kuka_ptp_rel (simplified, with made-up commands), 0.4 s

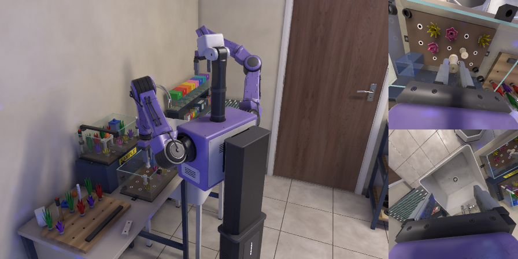R joints 160 37 39 68 77 145 137, 473 -348 538, 0 0 -100, 0 100 0, 94. L joints 142 -5 23 106 -5 -45 69, 462 92 141, -1 1 -100, -38 92 1, 23. Torso joints 786. Base. Camera -699 858 929, 66 -63 -41, -70 -72 -1

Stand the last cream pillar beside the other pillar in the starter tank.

R: PTP_REL {A1 0.14, A2 0.12, A3 -0.04, A4 0.14, A5 -0.03, A6 0.01, A7 0.01}
L: PTP_REL {A1 -7.21, A2 -3.39, A3 -1.52, A4 -3.18, A5 -2.45, A6 5.49, A7 0.07}
L: GRIP(20.0)
